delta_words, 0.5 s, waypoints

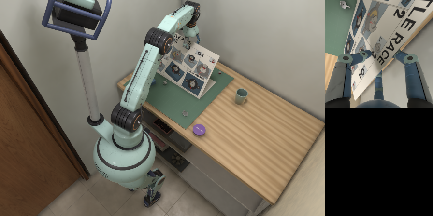R 171 1024 1228, 7 99 7, 65 -10 75, 40, tips 0 -28 147, 24 14 147, -24 14 147. Base. Camera 1281, 0 81 59, 100 0 0

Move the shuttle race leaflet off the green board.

R left 46 up 27 near 53 tipnear 9 tipleft 8 open 1t500501499i500500500m500500500 B500500500
